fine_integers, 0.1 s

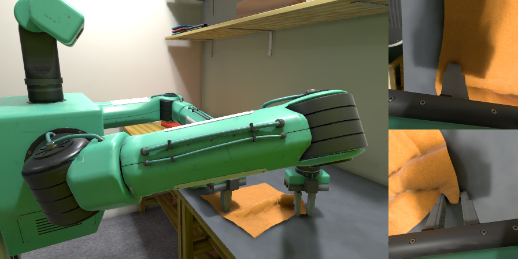R 675 -231 17, 0 -1 -100, 88 -48 0, 25. L 489 -103 13, 0 0 -100, 100 -6 0, 0. Base. Camera 60 -707 443, 46 85 -25, 88 -47 0
67536,-23124,1716,26982,15968,-78,2472,48949,-10344,1336,-22838,-21543,-43,0,0,0,0

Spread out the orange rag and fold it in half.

67279,-22946,1534,26934,15940,1,1372,48921,-10358,895,-22838,-21544,-48,0,-1,1,-2
